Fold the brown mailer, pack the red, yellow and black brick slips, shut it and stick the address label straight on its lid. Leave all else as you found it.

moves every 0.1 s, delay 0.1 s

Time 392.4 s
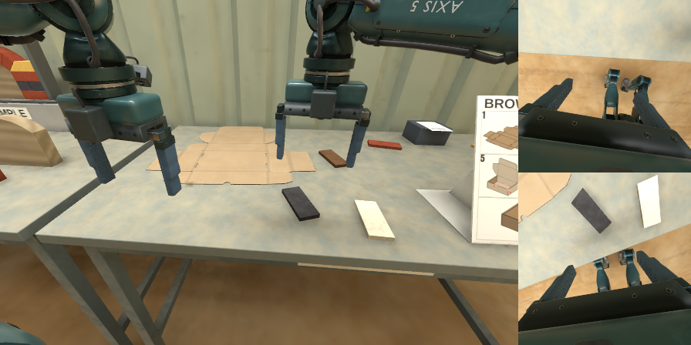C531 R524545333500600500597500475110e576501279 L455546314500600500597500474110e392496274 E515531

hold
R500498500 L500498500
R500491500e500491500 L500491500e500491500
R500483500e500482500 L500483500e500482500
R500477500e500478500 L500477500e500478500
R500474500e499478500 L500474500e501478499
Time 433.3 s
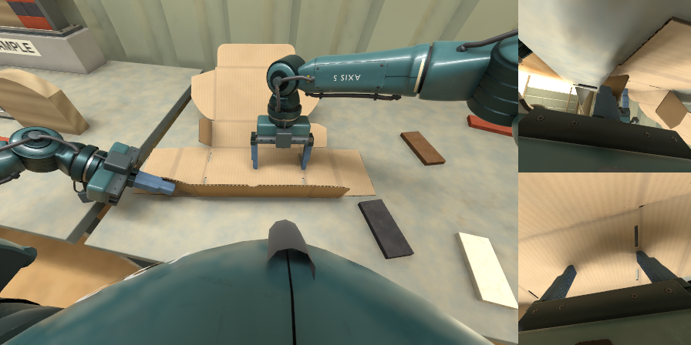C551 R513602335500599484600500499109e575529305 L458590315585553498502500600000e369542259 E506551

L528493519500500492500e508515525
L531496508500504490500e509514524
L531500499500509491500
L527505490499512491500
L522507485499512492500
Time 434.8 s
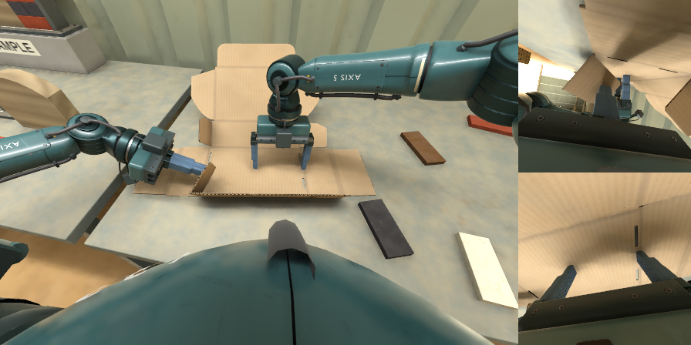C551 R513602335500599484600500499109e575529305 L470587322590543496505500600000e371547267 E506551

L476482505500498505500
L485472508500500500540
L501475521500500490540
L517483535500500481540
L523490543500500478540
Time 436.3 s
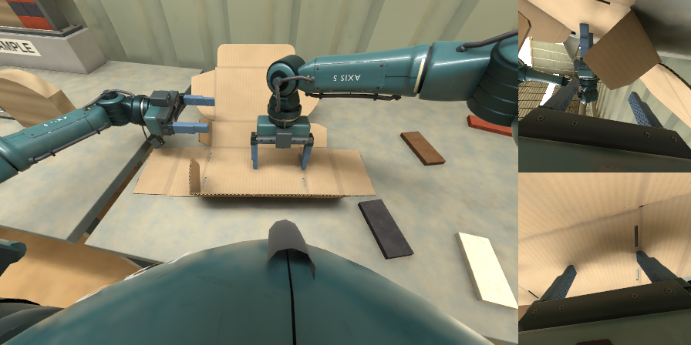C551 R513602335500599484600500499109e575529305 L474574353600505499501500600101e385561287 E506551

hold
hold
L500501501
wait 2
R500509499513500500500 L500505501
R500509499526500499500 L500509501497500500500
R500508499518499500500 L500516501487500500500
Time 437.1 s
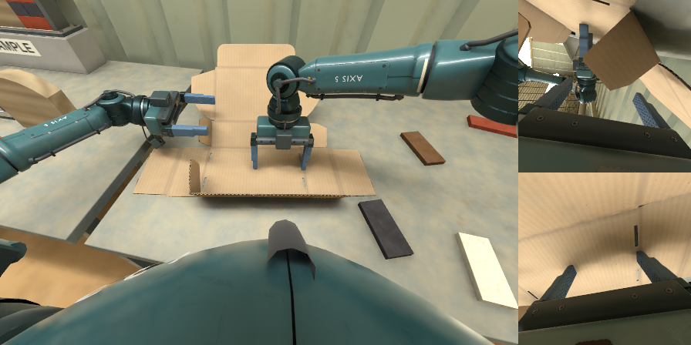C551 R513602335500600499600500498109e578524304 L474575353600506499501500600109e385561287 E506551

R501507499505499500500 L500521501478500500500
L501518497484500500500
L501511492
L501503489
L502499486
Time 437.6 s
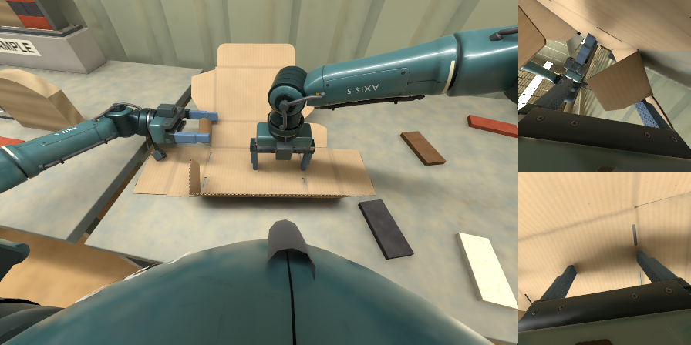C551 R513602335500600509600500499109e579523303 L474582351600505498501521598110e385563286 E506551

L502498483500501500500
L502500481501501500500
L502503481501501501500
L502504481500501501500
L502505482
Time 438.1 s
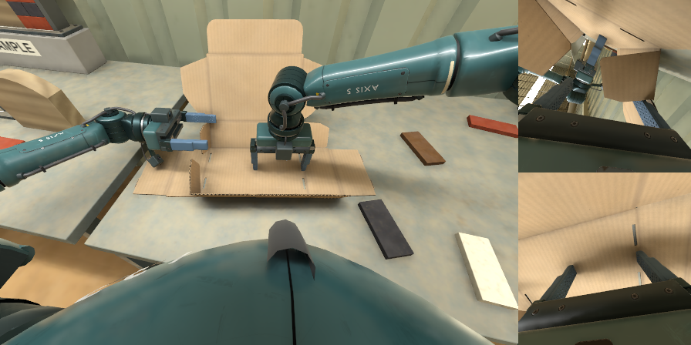C551 R513602335500600509600500499109e579523303 L475579343600505499501516599110e380561280 E506551

L502506483496501500500
L501507484
L501507485495501501500
L502507486494500501500
L502507486
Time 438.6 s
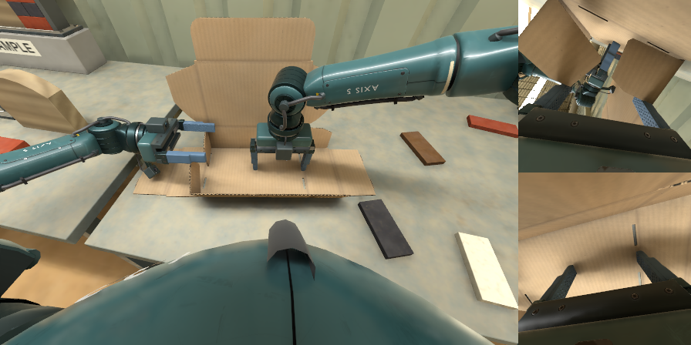C551 R513602335500600509600500499109e579523303 L475579334600505499500518598110e377559275 E506551

L501508488495502501500
hold
hold
L501507496495501500500
hold
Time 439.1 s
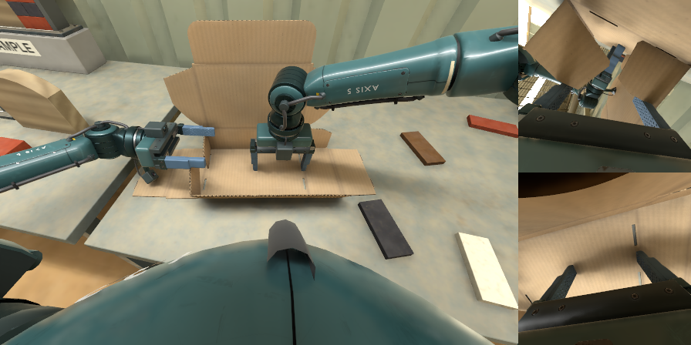C551 R513602335500600509600500500109e579523303 L475579332600505498501518598110e376558274 E506551

hold
L501512493501500501495
L502516491506499501483
L502516494503500501500
L501516501501500502482
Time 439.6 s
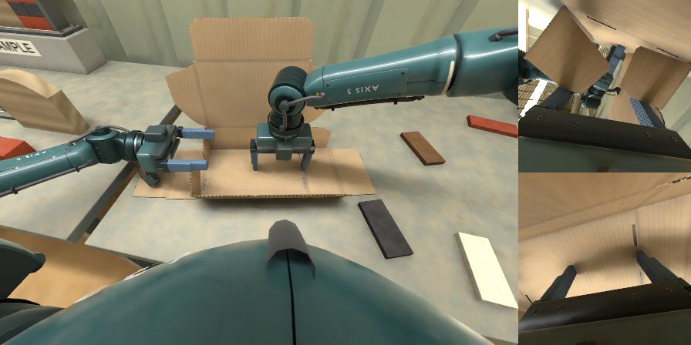C551 R513602335500600509600500500109e579523304 L476580331600504500500512599092e376559273 E506551

L501517504502500502500
L501515504504500502489
L501516505506500502500
L502515505508500501491e503504504
L502517505510499501500
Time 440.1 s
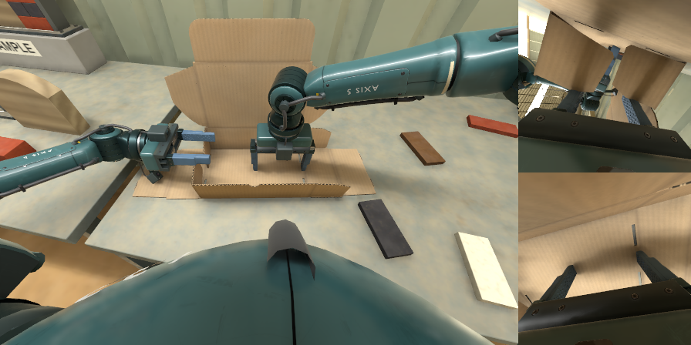C551 R513602335500600509600500500109e579523304 L476582333600504500500506600056e377560275 E506551

L502515504511500501500
L501516502507500502500
hold
hold
R500498498504500500460
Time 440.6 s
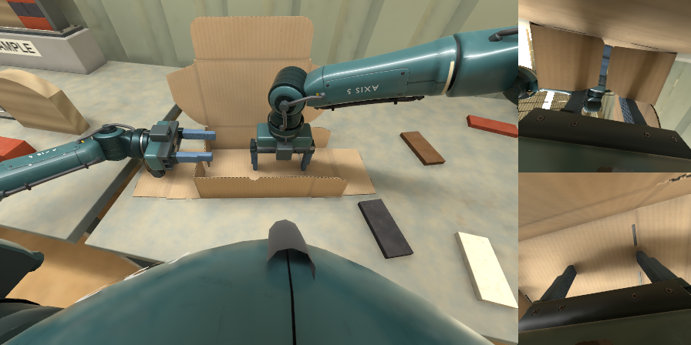C551 R513602335500600509600500500109e579523304 L476582335600504501499495600055e378561276 E506551

R502488495508500502460
R507478491506505510460e529484486
R513474487501511519460
R517476486499516525460
R517479488497518527460
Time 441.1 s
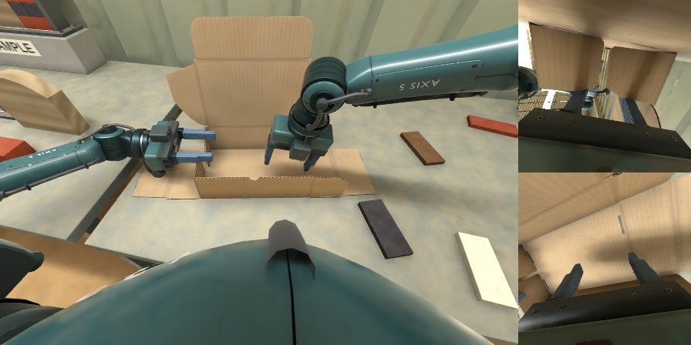C551 R518591329478596519596525486074e599519294 L476582335600504501499495600055e378561276 E506551

R519482490492521521460
R521484492485524514460
R522486493481525511460
R524488492480525509460e519500478
R524490490479525509462
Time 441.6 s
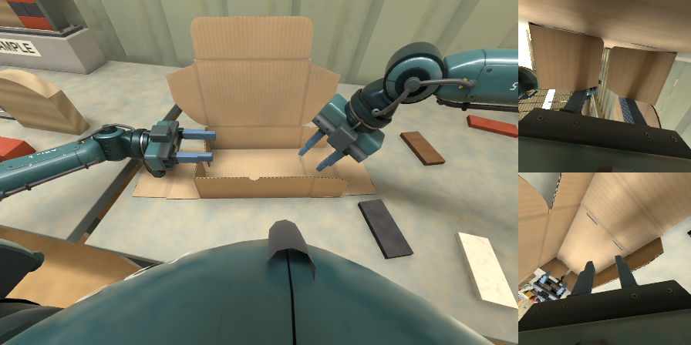C551 R530582323457590510568539438029e617522278 L476582335600504501499495600055e378561276 E506551

R522491488479526509500
R520496483479525509500
R518499479480525509500
R513503476480525508500
R507506476480524508500
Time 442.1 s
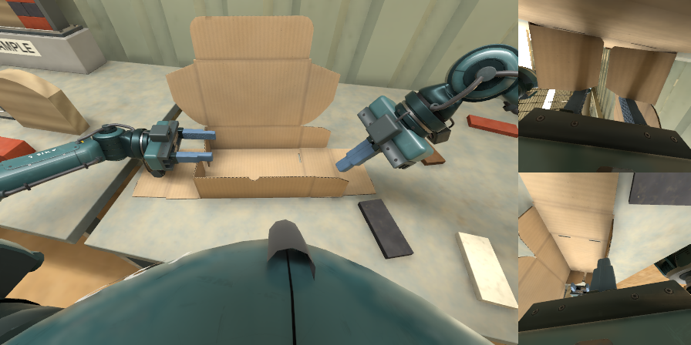C551 R541579312444583501521515404000e628527263 L476582335600504501499495600055e378561276 E506551

R499517480485518506500
R492527485491511504500e503508495
R491524494495505502500e499505504
R496514505e497502508
R502506519500500504500e498504506
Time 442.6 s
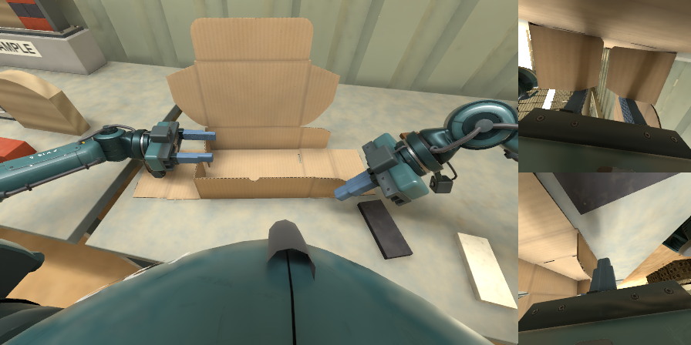C551 R539589306438579499501500400000e629531260 L477582335600504501499495600055e378561276 E506551

R506502531500500508500
R500501537500500513500
R489501537500500518500
R479503531500501519500
R473505522500500518500
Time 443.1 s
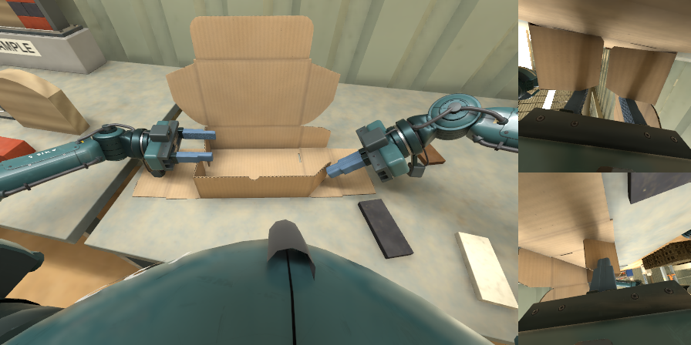C551 R535590323419559499501500400000e626539268 L476582335600504501499494600055e378561276 E506551

R469507511500496516500
R469508501500492514500
R472507492499488513500
R478505487498487511500
R485503485499489506500e491509509
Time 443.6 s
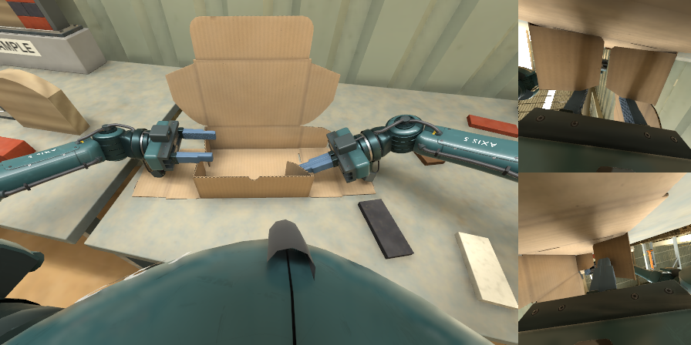C551 R520592323408536483518500402000e618553277 L477582335600504501499494600056e378561276 E506551

R490502486500492502500e495501506
R494502491
hold
R505501510500505498500
R512500521500510495500
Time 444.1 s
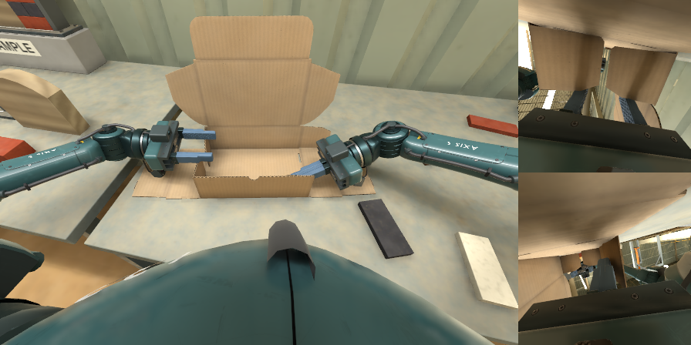C551 R518593320409535479522501402000e617553278 L477582335600504501499494600056e378561276 E506551

R520498523501513492500
R525496519501514489500
R528494512501511487500
R529492509500506487500
R530487519500503488500e503476498
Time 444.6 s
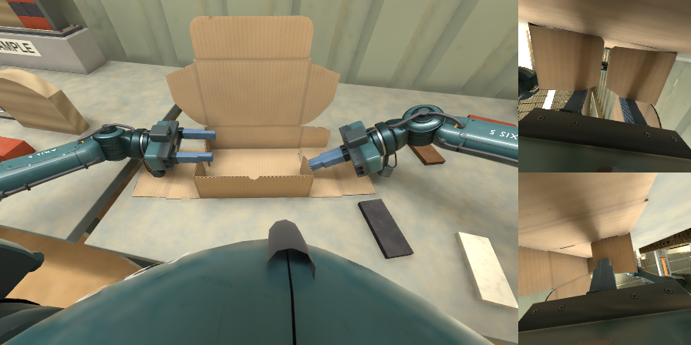C551 R532590328415553499502500400000e624542271 L477582335600504501499494600056e378561276 E506551

R529484529500501490500
R518489521500499494500
R505498508
hold
hold
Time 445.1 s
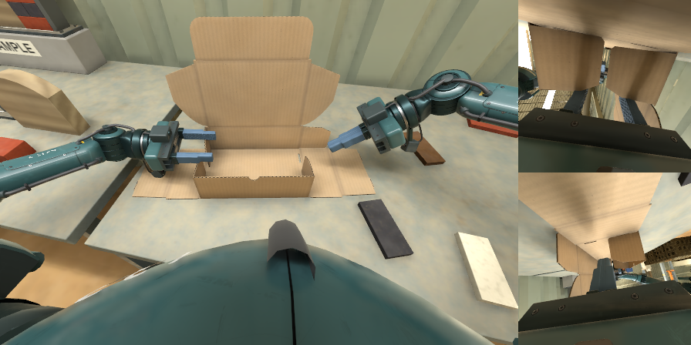C551 R540585336421561499502501400000e622537274 L477582335600504501499494600056e378561276 E506551

hold
R500501501
hold
R499502502
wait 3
R502492522499500495500
R504484544499500491500
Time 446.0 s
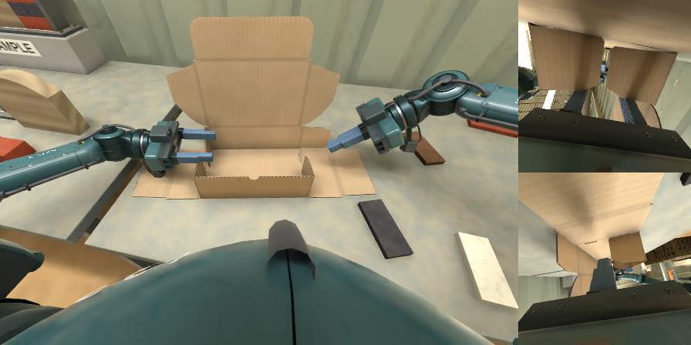C551 R541585337422562499502500400000e620536277 L477582335600504501499494600056e378561276 E506551

R502488553500500489500
R500499551500500489500e462489536
R494516537500500489500
R488530521501501490500
R490524508501501494500
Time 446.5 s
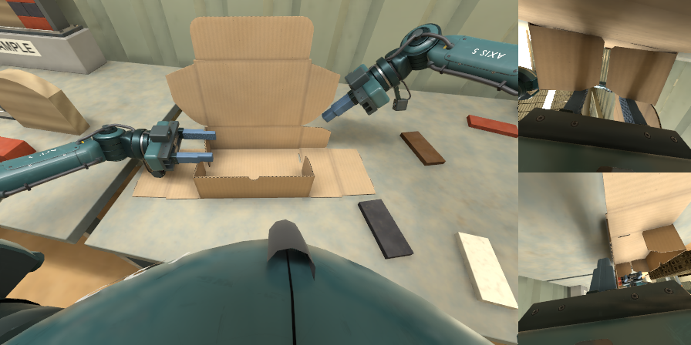C551 R540585361435576499502500400000e603533293 L477582335600504501499494600056e378561276 E506551

R496510498
R503503484500500503500
R507502472500502508500
R501502467501513513500
R490502467501523517500
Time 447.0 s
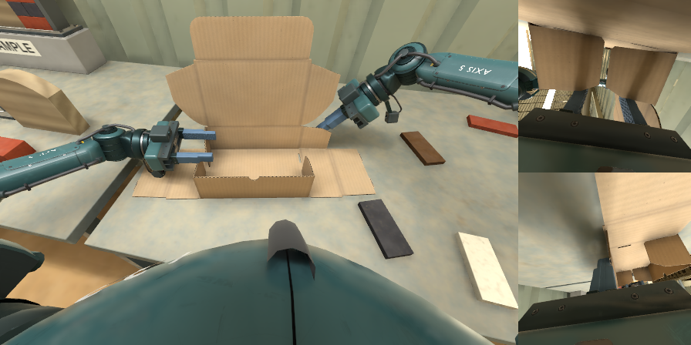C551 R540590353432573503497501400000e614535283 L477582335600504501499495600056e378561276 E506551

R480503471501517519500
R473505479503506518500
R470508490503501516500e500524498
R469509499502500514500e493528505
R473507508503500513500e489531508
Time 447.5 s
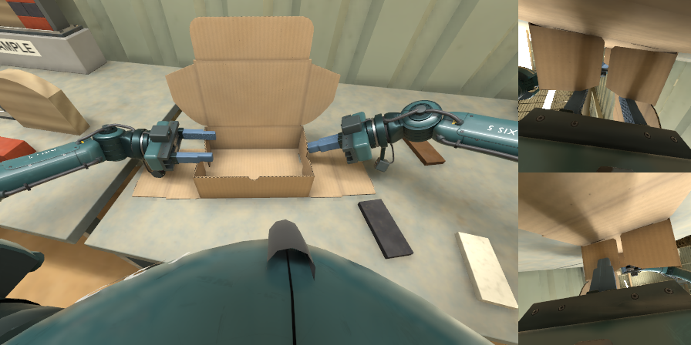C551 R527591341414547521477500403000e620547275 L477582335600504501499495600056e378561276 E506551

R478505514503500511500
R484503517501500507500
R489502517
R493502512500500500500
R497502506
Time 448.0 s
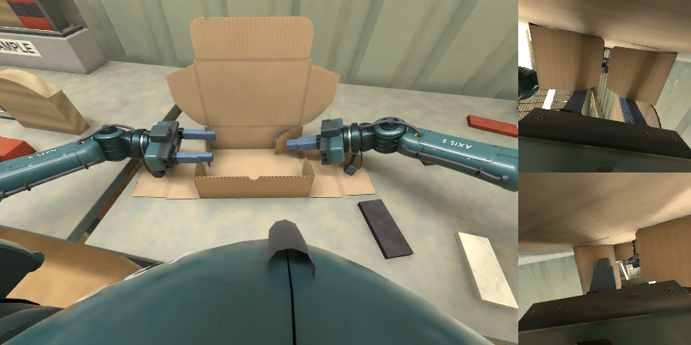C551 R517593348408534522477500403000e614556280 L477582335600504501499495600056e378561276 E506551

R504501494500500498500
R512500482499500496500
R520499480498500493500
R525497484497500489500
R528494490496500487500
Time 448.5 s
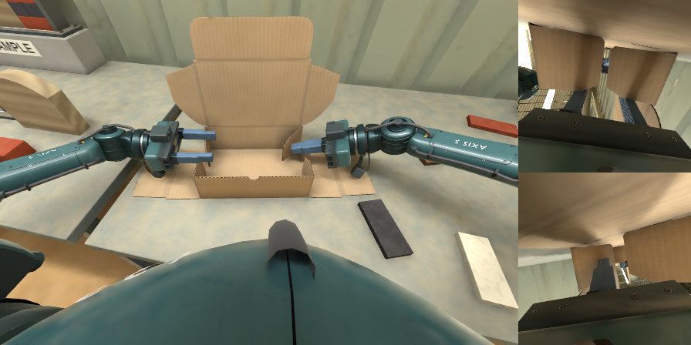C551 R524593341412542521477501403000e621548275 L477582335600504501499495600056e378561276 E506551

R530493496497499488540
R531494497502492488540e506480493
R530495495507483488540
R524497496510476487540
R517500497512470485540
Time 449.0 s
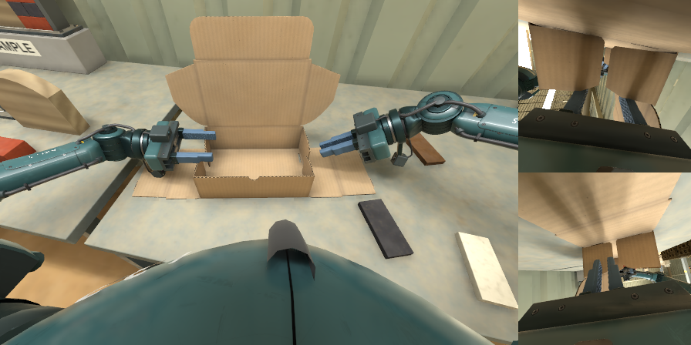C551 R540589337422561510494510401021e624538271 L477582335600504501499495600056e378561276 E506551

R513503497514468483540
R512504497514468483540
R512505497514468483540e488486515
R511507497514468483540
R511509497514468483540
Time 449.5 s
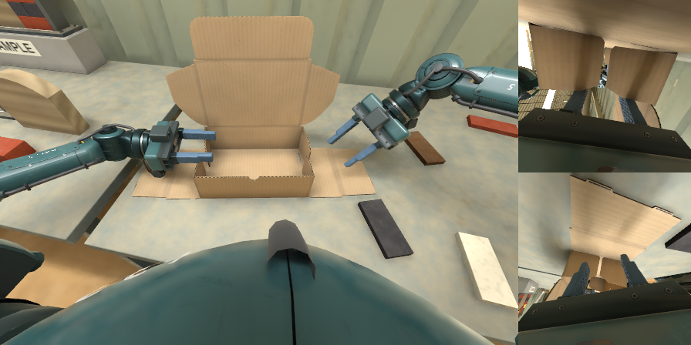C551 R548590335446583489557526422066e618533280 L477582335600504501499495600056e378561276 E506551

R510510497513469483539
R509510496514469483500
R510510496514469483500e493487505
R510510496513469483500
R510509497513470483500
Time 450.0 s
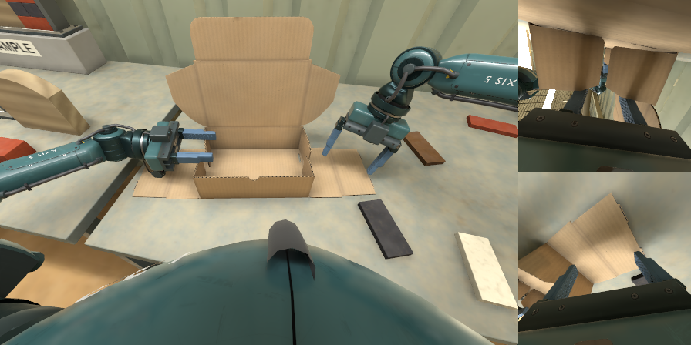C551 R554595332484598492596514477109e613527283 L477582335600504501499495600056e378561276 E506551

R506506499508481489500
hold
R500502501500499500500
hold
hold
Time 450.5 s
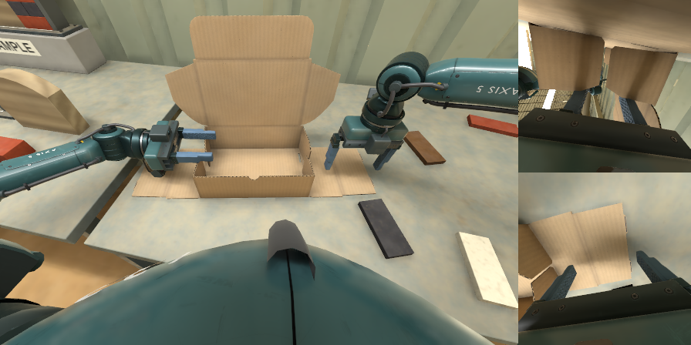C551 R556597331497600500600503502109e613525283 L477582335600504501499495600056e378561276 E506551

R500509501
R500517502500501500497
R500520502
R499518501
R497512501500500500492
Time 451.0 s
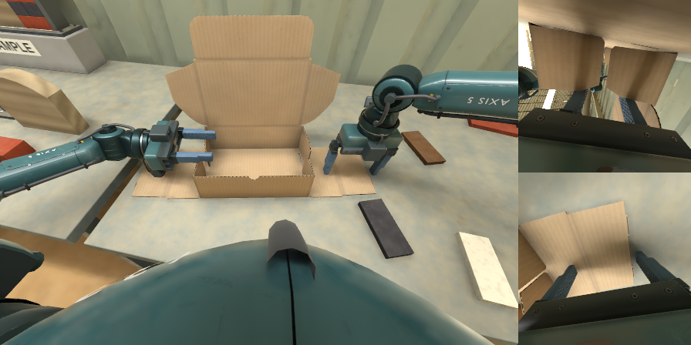C551 R556602332498600501600502501106e613528285 L477582335600504501499495600056e378561276 E506551

R495512501
R497512501499500500492
hold
R498512501499500499492
R498511501499500498500
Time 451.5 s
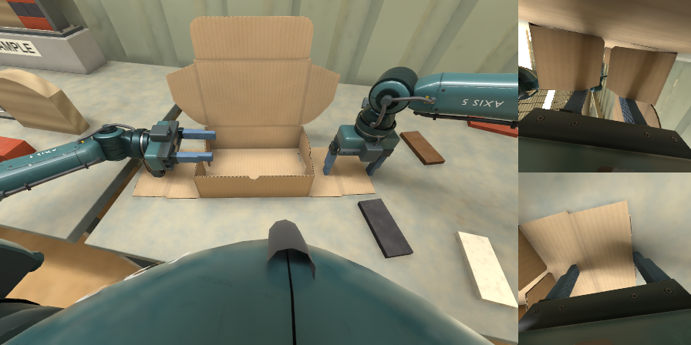C551 R555602332498600501600502501097e612528285 L476582335600504501499495600056e378561276 E506551

hold
R498510501499500496500
R498509501499500493500
R498507501499500489500
R497504501499500485500
R497503501499500482500
